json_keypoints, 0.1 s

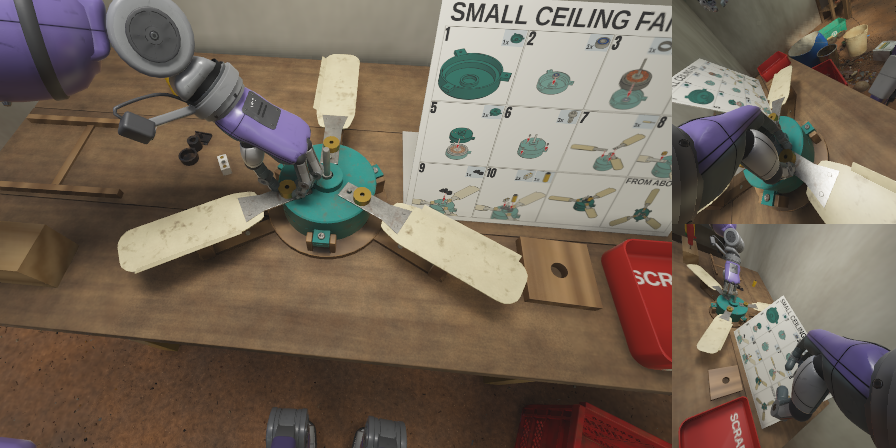R 364 -416 323, 0 -1 -100, 74 67 0, 16, tips 17 25 106, 17 69 108, 6 44 74, -10 40 66. L 418 103 95, 0 0 -100, 4 100 0, 18, tips 15 -31 124, 24 -64 125, 6 -64 124, -10 -43 56. Base. Head 6 61. Camera 159 6 470, 48 5 -88, 10 -100 0
{"right": {"points": [363.6, -414.9, 443.2, 350.8, -427.6, 323.2, 377.3, -403.5, 323.1], "thumb": [16.7, 25.3, 106.2], "index": [17.3, 68.7, 107.9], "middle": [6.3, 43.5, 74.1], "ring": [-9.9, 40.5, 66.0]}, "left": {"points": [418.2, 102.7, 215.0, 418.9, 122.2, 95.1, 417.3, 84.4, 94.9], "thumb": [15.4, -31.4, 123.7], "index": [23.9, -64.2, 125.2], "middle": [6.2, -64.2, 124.4], "ring": [-9.8, -43.0, 55.9]}, "base": [0.0, 0.0, 0.000], "head": [0.097, 1.070]}

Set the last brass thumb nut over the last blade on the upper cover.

{"right": {"points": [363.7, -415.0, 443.1, 350.8, -427.7, 323.1, 377.5, -403.5, 323.1], "thumb": [16.6, 25.3, 106.1], "index": [17.3, 68.6, 107.9], "middle": [6.3, 43.1, 73.6], "ring": [-9.9, 40.5, 66.1]}, "left": {"points": [417.9, 102.8, 215.9, 423.6, 113.4, 96.0, 412.5, 93.3, 95.9], "thumb": [16.5, -47.9, 118.1], "index": [22.1, -53.5, 122.0], "middle": [6.0, -57.3, 122.1], "ring": [-9.8, -43.1, 56.0]}, "base": [-0.2, 0.1, 0.000], "head": [0.098, 1.069]}
